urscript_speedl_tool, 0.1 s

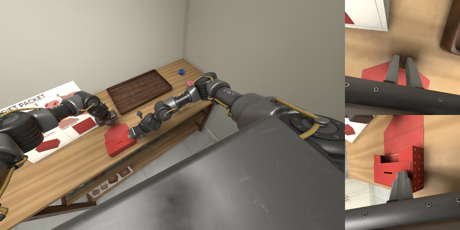R -250 632 274, -72 69 -5, 54 60 59, 0. L -403 674 384, -11 98 18, 84 0 54, 15. Base. Camera 694, 0 83 56, 100 0 0

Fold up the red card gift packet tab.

speedl(in_tool([0.000, 0.000, 0.000, 0.00, 0.00, 0.00]), a=5) # right
rq_move(255) # right
speedl(in_tool([-0.020, 0.003, 0.011, 0.00, 0.00, 0.00]), a=5) # left
rq_move(221) # left
set_base([0.000, 0.000, 0.00])
